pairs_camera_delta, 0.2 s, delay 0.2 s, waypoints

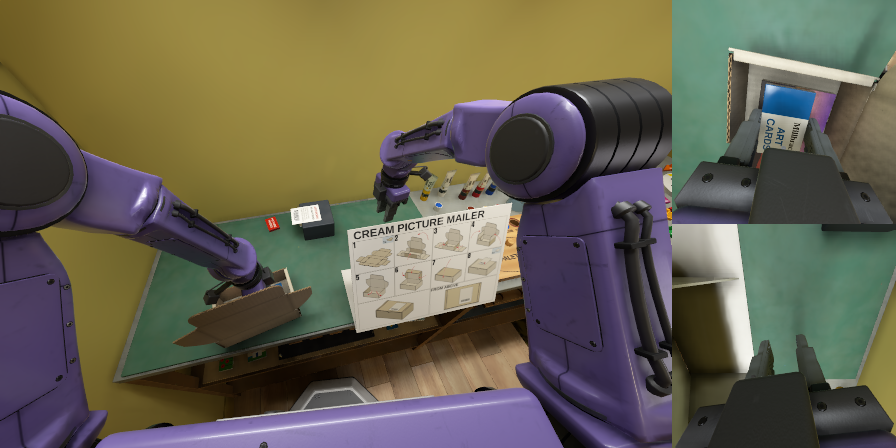R 147 -33 674, 0 64 77, -39 -71 59, 30. L -192 200 622, 10 61 79, 39 70 -59, 54. Base. Head -5 50. Camera 1516, 0 -64 -77

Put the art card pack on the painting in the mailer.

R: position x=+0 y=+0 z=-1 rotation rx=+0.1 ry=-0.1 rz=-0.3 | L: position x=+0 y=+13 z=+13 rotation rx=+0.2 ry=-0.6 rz=-0.2 grip=-5 | base forward=+0 left=+0 turn_left=+0.0
